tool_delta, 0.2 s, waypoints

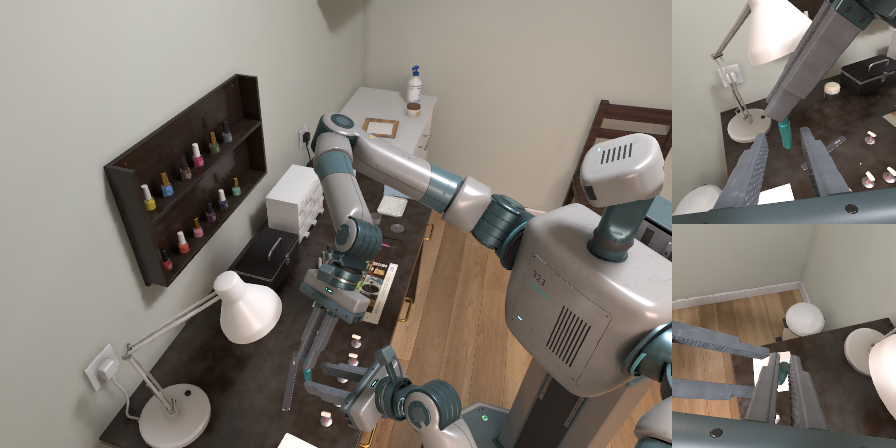R -58 767 549, -39 80 -45, -75 0 66, 12. L -31 799 530, -71 48 52, 59 0 81, 41. Camera 1094, 0 62 79, 100 0 0

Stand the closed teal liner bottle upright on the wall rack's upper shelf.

R488516477498497505495 L502500453500500500507
